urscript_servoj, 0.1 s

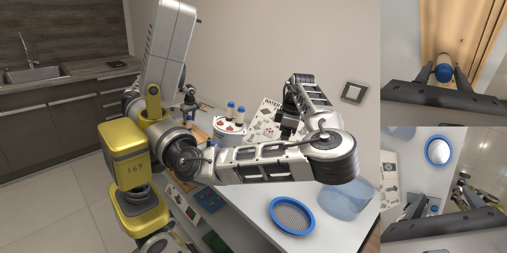R joints 137 53 -116 105 -61 96 107, 398 -255 353, 0 0 -100, -87 -50 0, 88. L joints 82 62 -98 76 -90 75 -80, 480 430 82, 0 0 -100, -100 6 0, 52. Torso joints 415. Base. Camera -202 -550 767, 49 70 -53, 83 -56 3
servoj([2.3885, 0.9278, -2.0332, 1.8276, -1.0713, 1.6691, 1.8628]) # right
rq_move(52) # right
servoj([1.4369, 1.0867, -1.7056, 1.3213, -1.5673, 1.3082, -1.3952]) # left
rq_move(134) # left
set_torso([0.415])
set_base([0.000, 0.000, 0.0000])

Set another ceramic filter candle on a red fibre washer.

rq_move(226) # left
